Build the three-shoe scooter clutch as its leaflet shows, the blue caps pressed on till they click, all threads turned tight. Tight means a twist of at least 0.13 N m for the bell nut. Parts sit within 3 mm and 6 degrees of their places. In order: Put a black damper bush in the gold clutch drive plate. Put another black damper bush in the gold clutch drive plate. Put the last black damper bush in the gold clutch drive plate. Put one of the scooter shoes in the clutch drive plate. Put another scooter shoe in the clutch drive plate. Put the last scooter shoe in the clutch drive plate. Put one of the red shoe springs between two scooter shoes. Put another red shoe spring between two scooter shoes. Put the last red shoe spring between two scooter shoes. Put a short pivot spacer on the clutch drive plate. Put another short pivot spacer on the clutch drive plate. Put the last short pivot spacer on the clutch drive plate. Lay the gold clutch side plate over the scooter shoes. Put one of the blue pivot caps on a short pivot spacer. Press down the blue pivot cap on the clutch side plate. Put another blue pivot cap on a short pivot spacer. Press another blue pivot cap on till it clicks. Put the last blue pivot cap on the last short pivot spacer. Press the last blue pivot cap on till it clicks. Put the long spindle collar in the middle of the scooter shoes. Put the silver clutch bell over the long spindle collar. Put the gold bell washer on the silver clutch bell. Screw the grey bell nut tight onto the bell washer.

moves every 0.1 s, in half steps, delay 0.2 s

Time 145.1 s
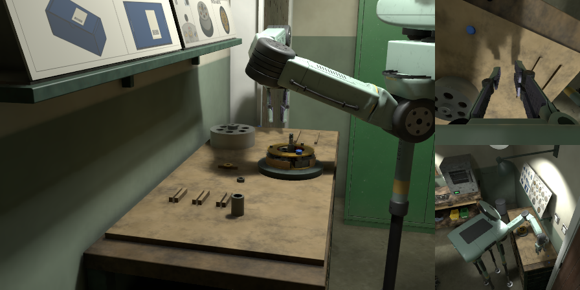C515 R543577621501600499600499507027e529526532

R463520596
R466518582
R474516556502502502500
R482514533
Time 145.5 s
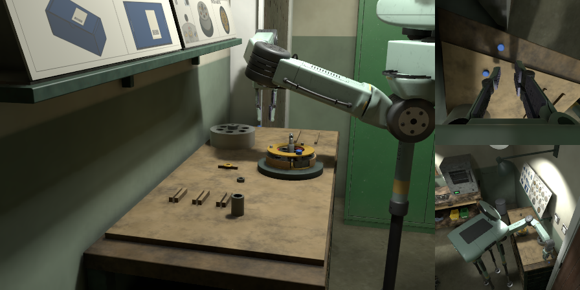C515 R537581640501600499600499505027e530529551

R489512519
R491510511
hold
hold
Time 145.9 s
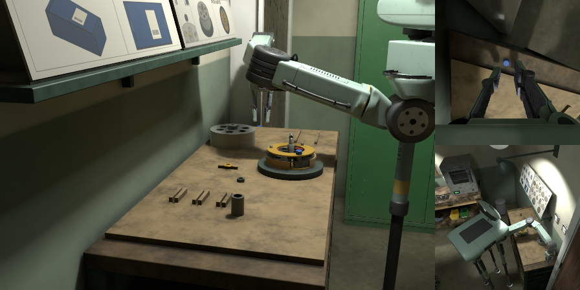C515 R535582644499600505600501503027e530531551

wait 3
R492510505
R492518505
R490530505484498497500
R490538503
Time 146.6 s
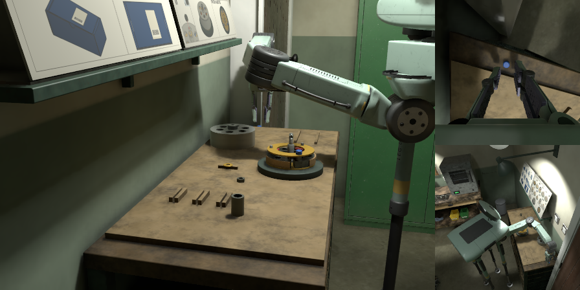C515 R535583644499600507600501503027e530531551

R492538503
R494532502
R496524502480496499481
hold
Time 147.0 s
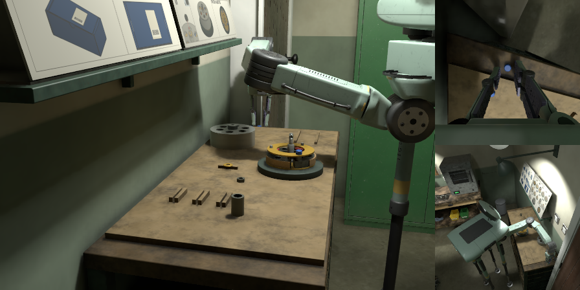C515 R534587645499600508600500503027e529533550

R496514502480498499500
hold
hold
hold
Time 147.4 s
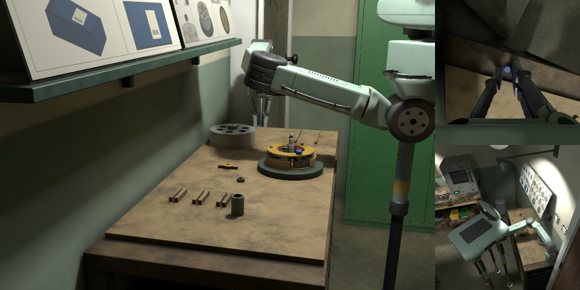C515 R534588645500600508600500503013e529534550

hold
hold
R494516504480498499497
hold
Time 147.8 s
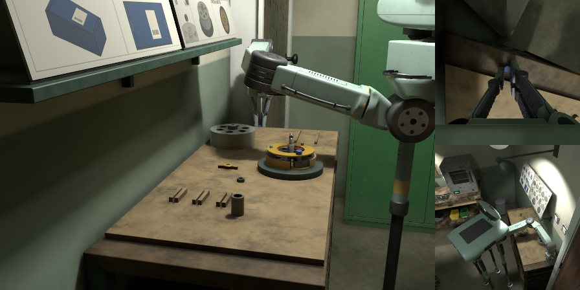C515 R534587644500600508600500503010e529534550

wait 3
R496496500
R498478494
R506458474
R514444447
R518468439
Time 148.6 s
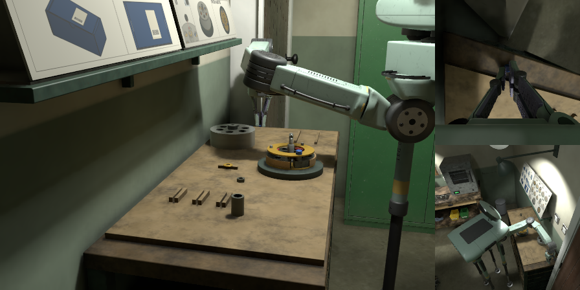C515 R535583643500600505600500504005e529531550

R509492461
hold
hold
R500500500500500500523
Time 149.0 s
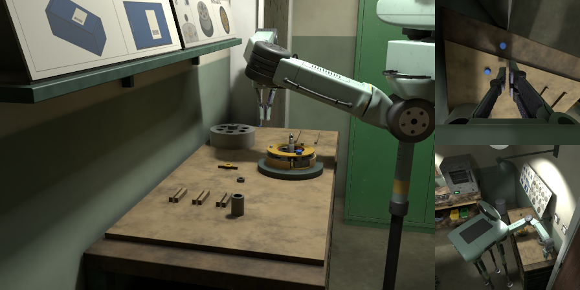C515 R537579635500600500600500504005e530528546

hold
hold
hold
hold
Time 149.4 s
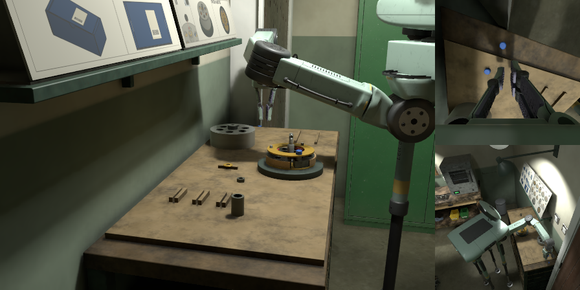C515 R538579635500600500600500504020e530528546

hold
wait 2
R493502516
R488504533
R487510543
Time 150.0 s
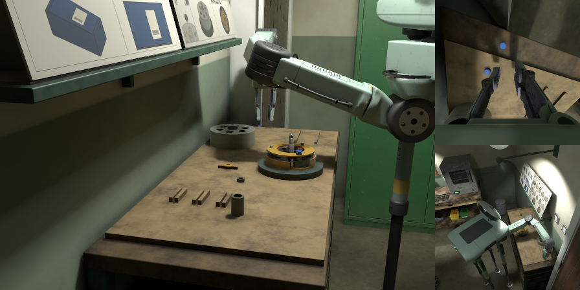C515 R537579635500600500600500504028e530528547

R487514539
R492514528
R495514518
R497512512
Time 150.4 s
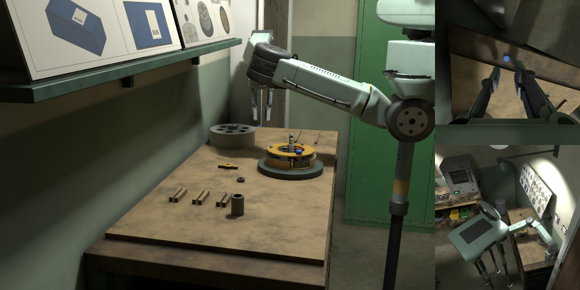C515 R535581642500600501600500504028e531530552

hold
R500510504
hold
hold
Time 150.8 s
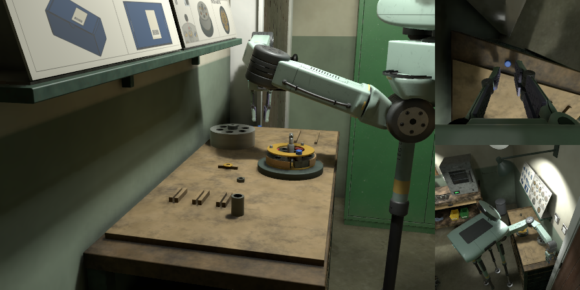C515 R534582644499600505600501503028e530530551

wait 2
R500514504
R500524504484498499500
R500534504
R500540504482498497500
R500536504
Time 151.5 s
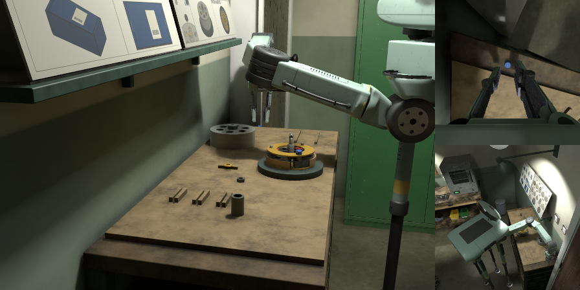C515 R535584644499600506600501504028e530532551

R500530504480498499480
hold
hold
hold
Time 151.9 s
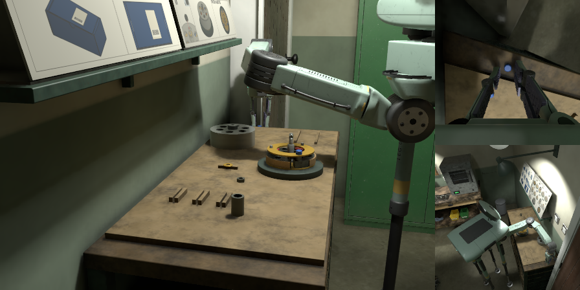C515 R534588644500600507600500504026e529533550

hold
R500514502
hold
hold
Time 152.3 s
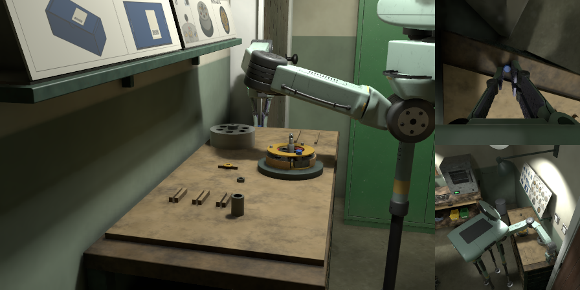C515 R535588644500600507600500504014e529534550

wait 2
R500494500
R502476494
R510458475
R518452447
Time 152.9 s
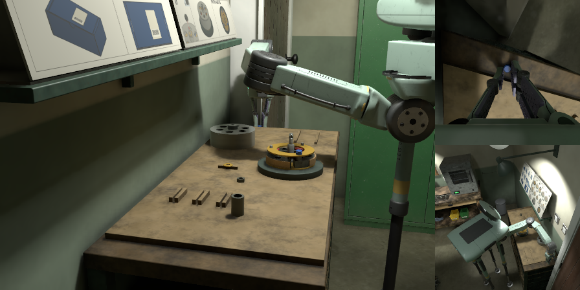C515 R535587644500600508600500504014e529533549

R527464426
R529476402
R532484394
R534484390
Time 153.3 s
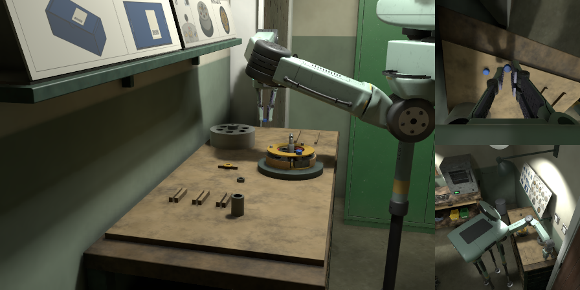C515 R539579630500600498600501504014e530526542

R530484388
R524484389
R522484387
R520484387e520508391
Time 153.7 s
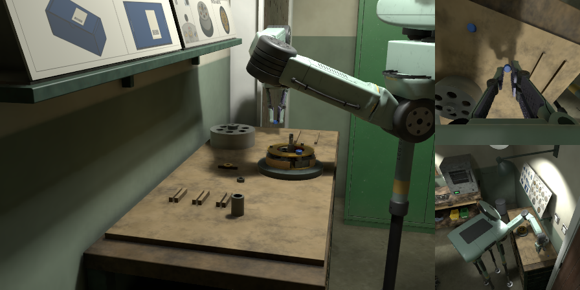C515 R545575607500600498600500504014e530524520

R518484387e524516391
R516484387
R514484387
R512484385
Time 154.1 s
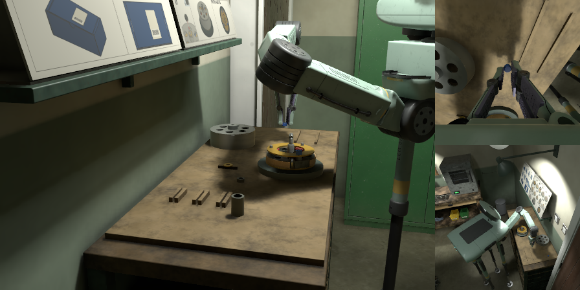C515 R549572584500600498600500504014e535526498

R510486386
R508486388e578508389
R506486386e604490387
R506488386e618488394
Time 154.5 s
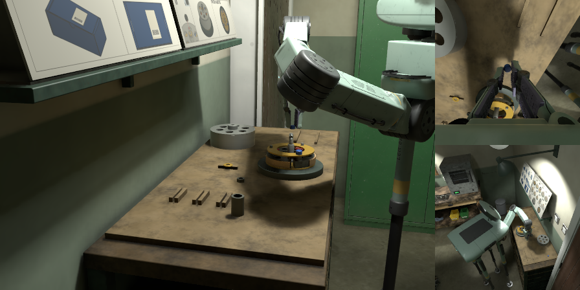C515 R551569561500600498600500504014e547530475

R506492394e619494410
R505494404e618494424
R503498428e598488449
R503504458e558496472
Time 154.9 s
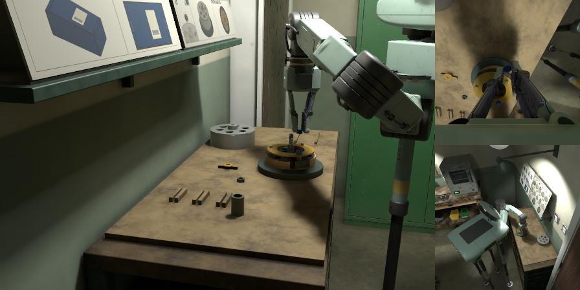C515 R551566539500600498600500504014e572528455

R501506482e523502488
R500506494e506504494
hold
hold
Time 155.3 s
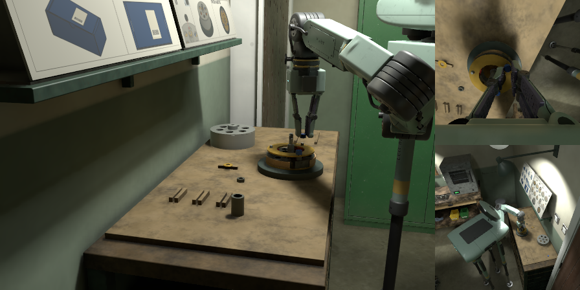C515 R552567534500600498600500504014e579528452

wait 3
R498500500502500500500
R498500498504500500500
R498500496506500500500
R500500496508500501500
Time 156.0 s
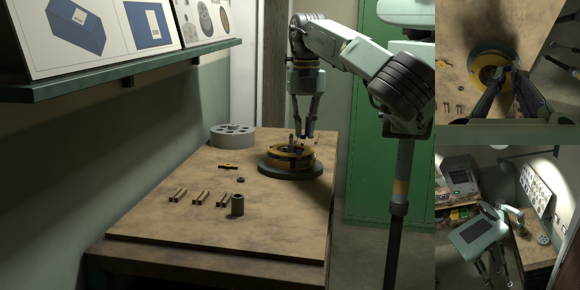C515 R552567534500600499600500504014e579529451

R500502496508500501500e519512489
R498504498508500499500e523504490
R498508498506500498500e525498490
R500512498504500500500e523496492
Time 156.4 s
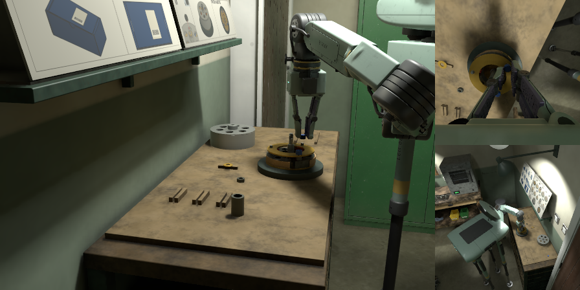C515 R552568533500600504600500504014e583532449

R500516498502500500500e514500495
R500516500
R500512500
R500508500
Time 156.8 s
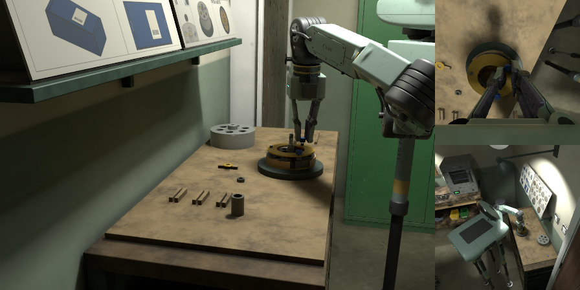C515 R551570532501600507600499504014e586532448

hold
hold
R500502500
R500500500498500500510
R500500500498500500507
